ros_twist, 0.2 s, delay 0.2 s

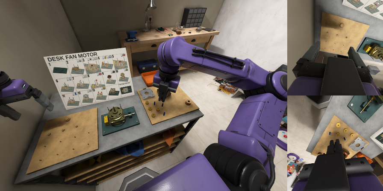R 369 -230 147, 1 1 -100, 74 67 1, 7. L 478 269 178, 0 0 -100, 0 -100 0, 94. Base. Head -23 46. Camera 124 -31 477, 64 -27 -72, -39 -92 0

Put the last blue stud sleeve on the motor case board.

right_twist: {linear: {x: -0.004, y: -0.018, z: -0.203}, angular: {x: 0.00, y: 0.00, z: 0.00}}
right_gripper: {position: 0.000}
left_twist: {linear: {x: 0.000, y: 0.000, z: 0.000}, angular: {x: 0.00, y: 0.00, z: 0.00}}
left_gripper: {position: 0.094}
cmd_vel: {linear: {x: 0.000, y: 0.000}, angular: {z: 0.00}}
head: {pan: 0.00, tilt: 0.00}
